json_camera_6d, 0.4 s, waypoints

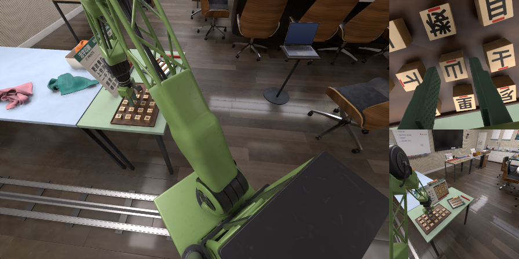R -356 -159 891, 0 57 82, -11 82 -57, 37. Base. Camera 669, 0 -57 -82
{"arm": {"position": [-0.356, -0.159, 0.891], "rotation": [0.994, 0.085, -0.062, -0.106, 0.815, -0.570], "gripper": 0.037}, "base": [0.000, 0.000, 0.000]}

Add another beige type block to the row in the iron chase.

{"arm": {"position": [-0.356, -0.153, 0.900], "rotation": [0.994, 0.087, -0.062, -0.106, 0.816, -0.569], "gripper": 0.037}, "base": [0.000, 0.000, 0.000]}
